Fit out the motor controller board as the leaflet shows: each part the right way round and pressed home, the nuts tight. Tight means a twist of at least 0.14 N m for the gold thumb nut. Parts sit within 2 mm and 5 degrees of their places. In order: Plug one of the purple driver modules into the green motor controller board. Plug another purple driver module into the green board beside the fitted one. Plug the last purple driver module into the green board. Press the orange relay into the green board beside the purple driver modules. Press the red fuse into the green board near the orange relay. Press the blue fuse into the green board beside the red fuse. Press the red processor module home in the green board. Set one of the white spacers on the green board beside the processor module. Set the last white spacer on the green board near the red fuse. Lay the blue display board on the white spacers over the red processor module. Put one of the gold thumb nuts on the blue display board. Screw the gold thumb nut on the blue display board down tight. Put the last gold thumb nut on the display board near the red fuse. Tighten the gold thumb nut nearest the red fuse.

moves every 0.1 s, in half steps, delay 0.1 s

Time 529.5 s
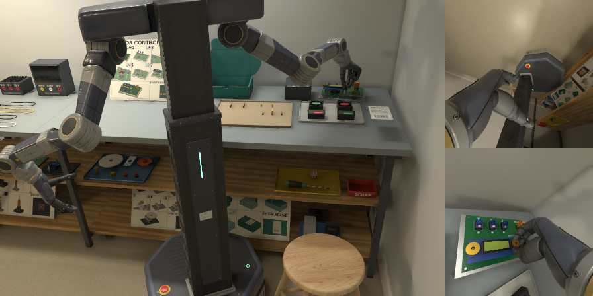C531 R629679668501600500580499559009t514535623i525562625m506555623r490543556l478542551e564629587 L353707525577538552507415552096t515512623i521394624m504394625r487393622l472396602e386635496

R500500500500500500500
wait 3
Rt510524490i496483493m500496498
Rt504509497i498493498m500498499
Rt500499500i500501500m500501500
Rt500498500i500502500m500502500
Rt500497500i500503500m500503500
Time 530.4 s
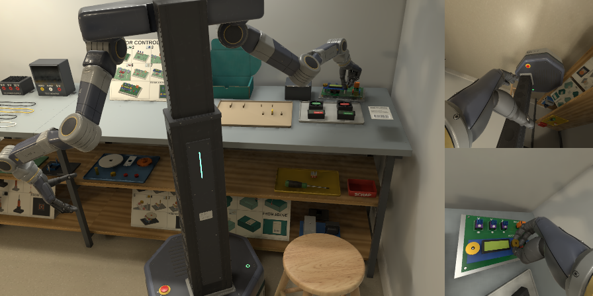C531 R629679668501600501580499560011t514534623i524564625m506555623r490543556l478542551e564630587 L353707525577538552507415552096t515512623i521394624m504394625r487393622l472396602e386635496

Rt501497500i500504500m500504500
Rt501493500i500507500m500510501r500499504l500499501
Rt501494501i499507500m500510502l501498505
Ri499503500r500497504l500499504
Rt500496501i499498500r500499505l500499503
